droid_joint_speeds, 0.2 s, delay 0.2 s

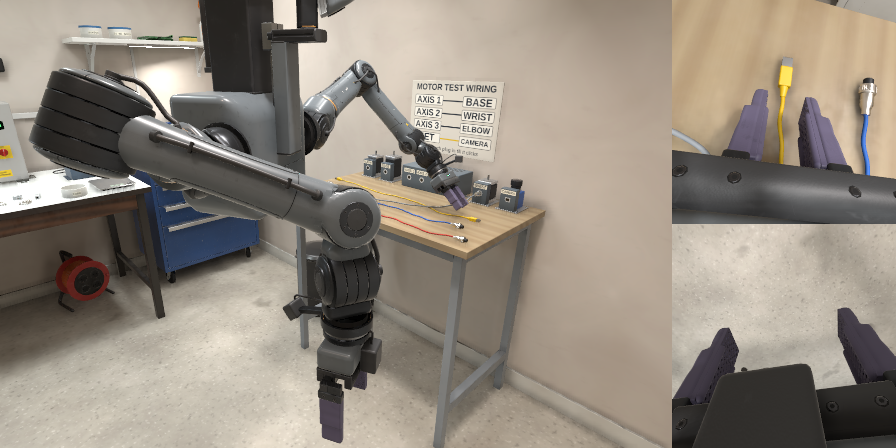R joints -39 117 24 116 -64 11 133, 402 -418 41, 0 0 -100, 0 -100 0, 94. L joints -10 117 -41 101 13 20 -84, 463 568 48, 65 -27 -71, -39 -92 0, 31. Torso joints 386. Base. Camera 560 -856 497, -34 87 -36, 93 37 0

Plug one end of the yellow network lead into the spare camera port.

[0.00, 0.00, 0.00, 0.00, 0.00, 0.00, 0.00, 0.00, -0.34, -0.18, 0.48, -0.14, -0.21, -0.06, -0.08, 0.68, 0.000, 0.000, 0.000, 0.00]
